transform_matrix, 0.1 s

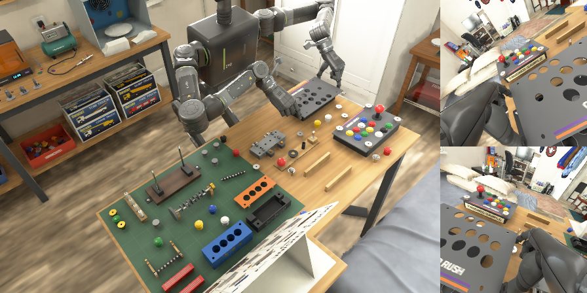R 441 -11 892, 0 34 -94, 100 0 0, 64, tips 14 -8 122, 15 97 126, 6 44 74, -10 40 66, -21 39 59. L 431 252 892, 1 -11 -99, -100 -2 0, 63, tips 15 9 122, 15 -96 126, 6 -44 74, -10 -40 67, -22 -39 59. Base. Camera 1110 -812 1735, -59 39 -70, 63 77 -10
right matrix: 0.001 1.000 0.003 0.441 0.942 -0.002 0.335 -0.011 0.335 0.002 -0.942 0.892; gripper: 0.064; thumb: 0.014 -0.008 0.122; index: 0.015 0.097 0.126; middle: 0.006 0.044 0.074; ring: -0.010 0.040 0.066; little: -0.021 0.039 0.059
left matrix: 0.016 -1.000 0.006 0.431 -0.994 -0.017 -0.108 0.252 0.108 -0.004 -0.994 0.892; gripper: 0.063; thumb: 0.015 0.009 0.122; index: 0.015 -0.096 0.126; middle: 0.006 -0.044 0.074; ring: -0.010 -0.040 0.067; little: -0.022 -0.039 0.059
base: 0.000 0.000 0.000

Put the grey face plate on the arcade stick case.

right matrix: -0.005 1.000 -0.002 0.408 0.942 0.005 0.336 0.020 0.336 -0.001 -0.942 0.881; gripper: 0.061; thumb: 0.018 -0.008 0.123; index: 0.018 0.094 0.126; middle: 0.006 0.043 0.074
left matrix: 0.011 -1.000 0.002 0.399 -0.994 -0.011 -0.110 0.278 0.110 -0.001 -0.994 0.881; gripper: 0.062; thumb: 0.019 0.008 0.122; index: 0.017 -0.095 0.127; little: -0.021 -0.039 0.059
